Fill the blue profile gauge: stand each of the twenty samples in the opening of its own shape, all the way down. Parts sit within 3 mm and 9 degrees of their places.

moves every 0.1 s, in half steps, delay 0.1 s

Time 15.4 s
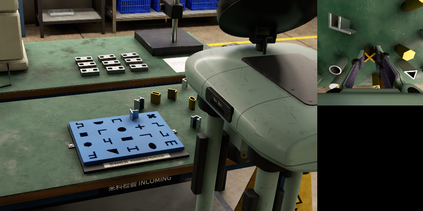C526 R578705670500600500471500596026e622647591

R500490500
R499476498
R491450496500504500500
R477428489500506500500
R447416475500512500500
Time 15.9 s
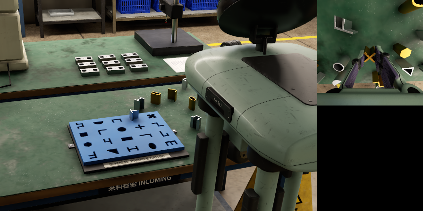C526 R577700669500600500473500596025e621645590

R421422464499518498500
R400448454499524498500
R389472449500526500500
R384490444498526501500
R385498446499526503500
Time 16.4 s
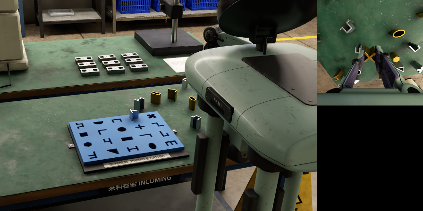C526 R556684659501600501489500599025e615634592

R385502446499528503500
R383500445500528500500
R384500444500528500500
R383500445500528500500e438506538
R385502446499528503500e435514540
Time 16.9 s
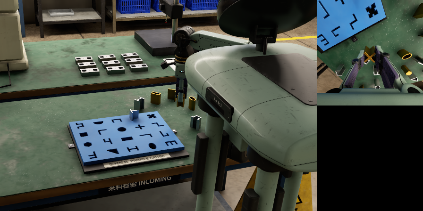C526 R526683645501600500514500599025e603628599

R385508446499528503500e429506536
R391522448500526500500e425494529
R397538451500524500500
R420554462501518502500
R448558477501512502500
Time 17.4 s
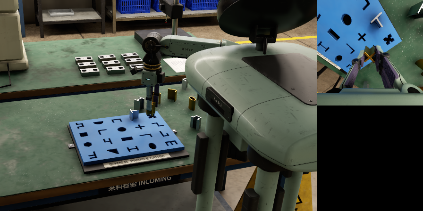C526 R497688631501600500537500593025e583629608

R476544488
R491524496498504501500
hold
hold
hold
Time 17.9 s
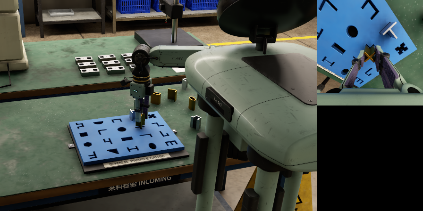C526 R489697628500600499543500590025e578633610

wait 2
R500502500503498501500
R501504502503496501500
R501504502501496502500
R500506500500496500500
R500508500
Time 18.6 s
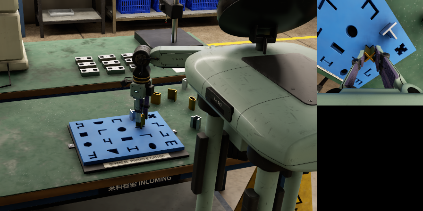C526 R490698628500600501541500591025e578633610

R500508500
R500510500
R500510500
R500512500
R500510500
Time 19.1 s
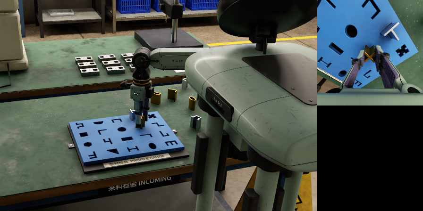C526 R490700628500600501540499592025e578634610

R500510500
R500510500
hold
hold
R500502500500500500510
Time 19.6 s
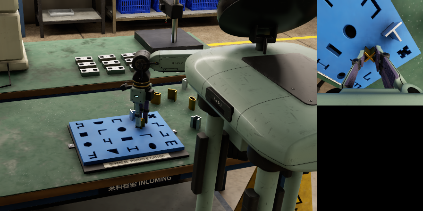C526 R489702628500600501540499592025e578635611

R500502500500500500509
hold
hold
hold
hold
R500488500
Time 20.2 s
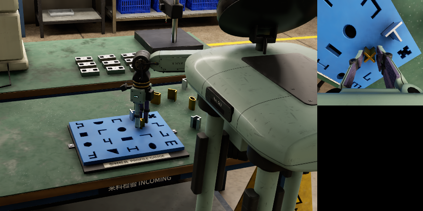C526 R489703628500600501540499592035e578635611

R503474501
R507458501
R517452503500500500497
R542464508500502500500
R572484513500504500500
